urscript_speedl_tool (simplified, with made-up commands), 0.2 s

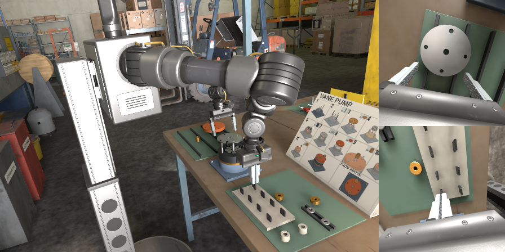R 171 525 767, 0 100 0, -93 0 -36, 3. L 127 535 1240, 9 97 -23, -93 0 -36, 110. Base. Camera 575, -4 37 93, 99 11 0

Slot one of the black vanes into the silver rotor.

right: speedl(in_tool([-0.069, -0.014, -0.185, 0.00, 0.00, 0.00]), a=5)
right: rq_move(255)
left: speedl(in_tool([0.000, 0.000, 0.000, 0.00, 0.00, 0.00]), a=5)
left: rq_move(0)
set_base([0.000, 0.000, 0.00])
